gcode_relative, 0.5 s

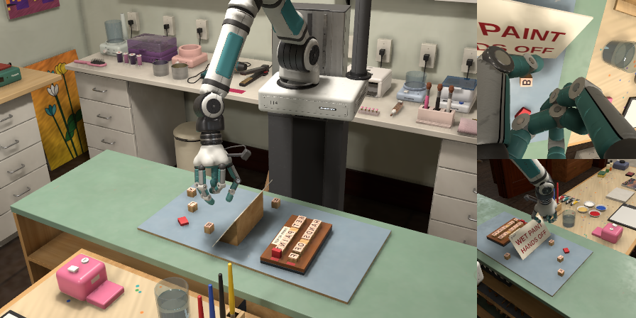R 639 -62 142, 34 17 -92, 61 -78 8, 30, tips 0 -37 146, -14 4 118, 9 13 147, -10 13 146, 20 7 91. Base. Camera 1795 496 927, -82 -34 -46, -37 93 -4

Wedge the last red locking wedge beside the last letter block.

G91 G1 X-28.5 Y-100.6 Z-43.6 A7.2 B-6.4 C12.1 S30.0
